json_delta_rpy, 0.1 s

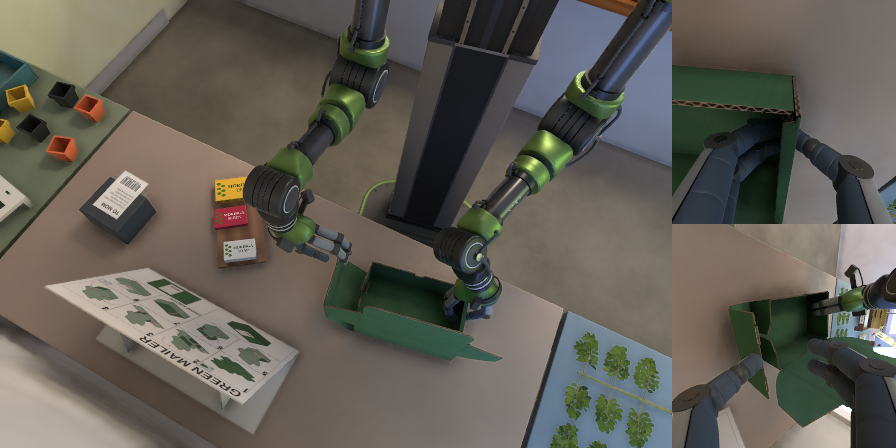R 475 -183 1045, -1 70 -71, 0 71 70, 44, tips 0 -30 145, 12 31 146, -12 31 146. L 470 113 905, 21 -3 -98, 1 100 -3, 3, tips 0 12 144, 12 -8 145, -12 -7 146. Base. Camera 820 -75 1936, -42 -13 -90, -30 95 1

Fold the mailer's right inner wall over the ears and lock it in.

{"right": {"position": {"x": 0.0, "y": -9.4, "z": -11.4}, "rotation": {"roll": 1.4, "pitch": -0.1, "yaw": -0.1}, "grip": 0.24, "thumb": {"thumb_x": 0.0, "thumb_y": -16.4, "thumb_z": 6.0}, "index": {"index_x": 0.0, "index_y": 12.6, "index_z": 4.0}, "middle": {"middle_x": 0.0, "middle_y": 12.3, "middle_z": 4.0}}, "left": {"grip": 0.00}}
